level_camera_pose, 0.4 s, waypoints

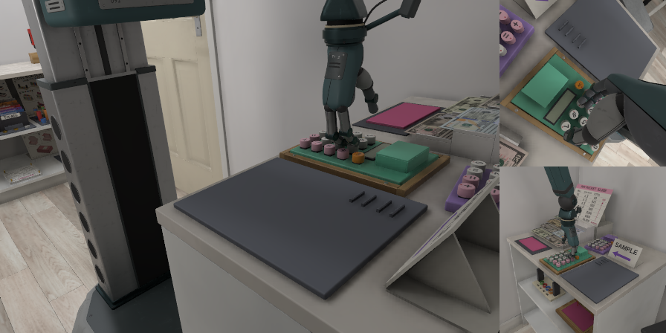R 176 196 598, 46 80 38, -61 60 -51, 55, tips 15 12 125, 21 81 126, 4 82 125. Camera 1041, -3 40 92, 100 7 0
R544549400546580538439560449055t500500500i500500500m500500500

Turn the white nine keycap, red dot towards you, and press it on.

R543549401529580553462560430056i500501500m500501500
